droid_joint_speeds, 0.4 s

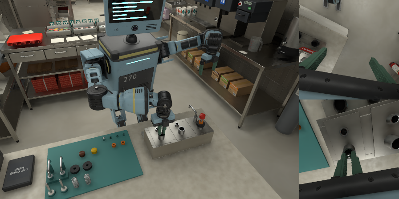R joints 104 21 -91 81 92 -91 72, 522 -96 151, 0 0 -100, 22 97 0, 12. L joints 133 75 -96 117 -71 108 -135, 342 383 296, 0 0 -100, 0 100 0, 110. Torso joints 502. Base. Camera 1089 -547 906, -67 44 -60, 54 84 2

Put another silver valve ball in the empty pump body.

[-0.01, 0.00, 0.00, 0.00, -0.01, 0.01, 0.00, 1.00, 0.00, 0.00, 0.00, 0.00, 0.00, 0.00, 0.00, 0.00, 0.000, 0.000, 0.000, 0.000]
